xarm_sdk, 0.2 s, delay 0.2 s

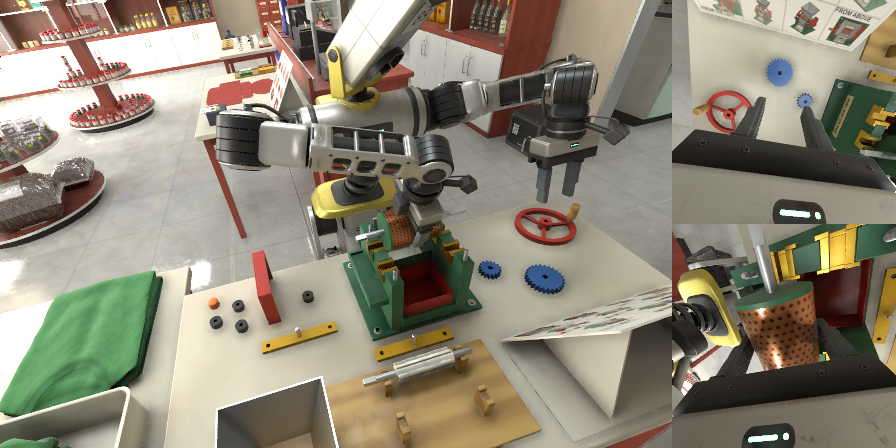R 302 28 203, -38 1 -93, 92 5 -38, 84. L 344 327 233, 20 1 -98, 4 -100 0, 50. Base. Camera 809 -192 661, -77 10 -63, 21 97 -11
right.set_servo_cartesian([301.8, 28.1, 202.8, -157.8, -1.6, 92.5])
right.set_gripper_position(647)
left.set_servo_cartesian([344.3, 327.1, 232.7, 180.0, -11.8, 2.3])
left.set_gripper_position(387)
base.move(0.0, 0.0, 0.0)

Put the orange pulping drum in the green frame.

right.set_servo_cartesian([301.6, 30.9, 188.4, -157.6, 0.1, 92.5])
right.set_gripper_position(569)
left.set_servo_cartesian([344.0, 327.2, 232.7, 179.9, -11.8, 2.3])
base.move(-0.2, 0.0, 0.0)
